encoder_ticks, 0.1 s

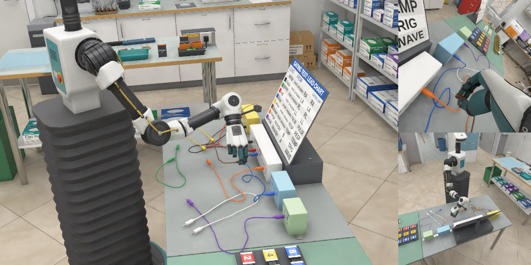R joints 18 22 82 -15 -111 102, 396 -490 88, 0 0 -100, -43 -90 0, 7, tips 16 36 124, 22 57 126, 6 58 124, -10 43 55, -22 42 50. Torso joints 451. Base. Camera -531 -1717 969, 47 77 -44, 84 -54 -6
2256,2302,2975,1873,783,3205,7,16,36,124,22,57,126,6,58,124,-10,43,55,-22,42,50,451,0,0,2048

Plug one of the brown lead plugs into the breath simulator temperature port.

2256,2301,2977,1871,782,3205,0,19,58,115,20,43,120,5,49,120,-10,43,55,-21,41,51,451,-14,-23,2038
